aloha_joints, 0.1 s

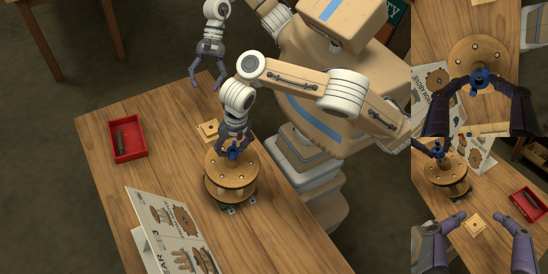R joints 151 50 -113 132 -48 16 -134, 385 -162 244, 43 48 -77, 75 -67 0, 50, tips 0 -33 146, 0 33 146. L joints 141 -6 -122 69 -76 57 151, 421 88 219, 0 0 -100, -99 13 0, 31, tips 0 24 145, 0 -24 146. Torso joints 384. Base. Camera 719 543 1044, -25 -53 -81, -89 45 -2
[2.460, -0.111, -2.135, 1.202, -1.318, 0.987, 2.638, 0.24, 0.000, 0.024, 0.145, 0.000, -0.024, 0.146, 2.631, 0.876, -1.972, 2.298, -0.844, 0.280, -2.340, 0.40, 0.000, -0.033, 0.146, 0.000, 0.033, 0.146, 0.384, 0.000, 0.000, 0.000]

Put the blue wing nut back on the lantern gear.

[2.441, -0.092, -2.116, 1.225, -1.309, 0.956, 2.647, 0.13, 0.000, -0.001, 0.135, 0.000, 0.011, 0.129, 2.631, 0.875, -1.972, 2.298, -0.844, 0.280, -2.340, 0.40, 0.000, -0.033, 0.146, 0.000, 0.033, 0.146, 0.384, 0.000, 0.000, 0.000]
